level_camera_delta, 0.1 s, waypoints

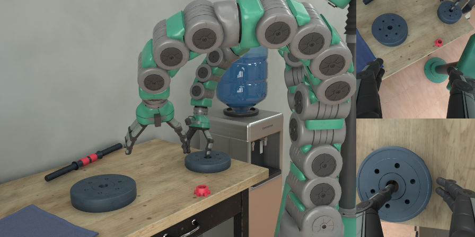R 56 505 1522, -13 96 -23, -77 5 64, 85, tips 0 -52 145, 12 50 147, -12 50 147. L -70 302 996, -5 85 52, 98 -6 19, 126, tips 0 75 145, 12 -74 147, -12 -74 147. Camera 553, -1 23 97, 100 4 0

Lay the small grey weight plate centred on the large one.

R500504500500500500501t500500500i500500500m500500500 L500500500
